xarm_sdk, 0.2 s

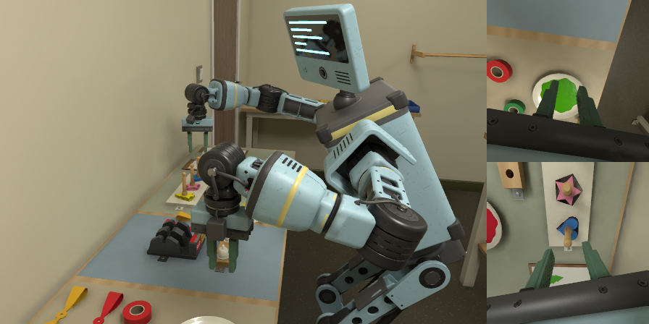R 633 -135 137, 0 0 -100, 98 22 0, 44. L 388 559 134, -1 1 -100, -99 10 1, 29. Base. Camera 256 1178 575, 14 -93 -34, -99 -16 2
right.set_servo_cartesian([633.4, -134.7, 137.2, -179.8, -0.1, 102.8])
right.set_gripper_position(344)
left.set_servo_cartesian([388.1, 559.3, 133.8, 179.5, 0.3, -95.9])
left.set_gripper_position(228)
base.move(0.0, 0.0, 0.0)

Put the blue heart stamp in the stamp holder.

right.set_servo_cartesian([627.6, -134.3, 189.1, -179.9, -0.1, 102.6])
right.set_gripper_position(406)
